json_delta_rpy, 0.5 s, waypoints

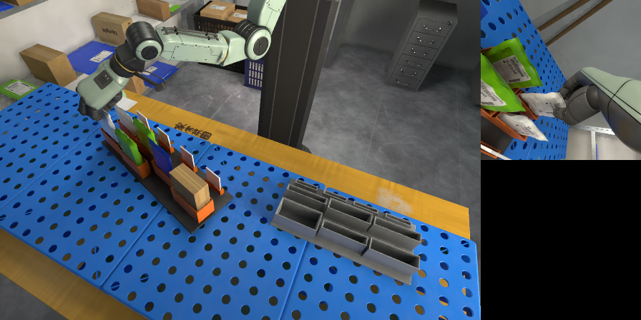R 560 -467 251, -22 -53 -82, 91 -41 1, 8, tips 19 43 148, 31 70 149, 8 70 149, -14 52 67. Camera 1048 94 774, -62 -18 -76, -29 96 1

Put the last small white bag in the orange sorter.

{"arm": {"position": {"x": 0.0, "y": 0.0, "z": -12.0}, "grip": 0.00, "thumb": {"thumb_x": 1.4, "thumb_y": 22.2, "thumb_z": -8.1}, "index": {"index_x": -1.9, "index_y": -11.4, "index_z": -3.7}, "middle": {"middle_x": -0.8, "middle_y": -10.9, "middle_z": -4.8}, "ring": {"ring_x": 0.0, "ring_y": 0.1, "ring_z": 0.0}}}
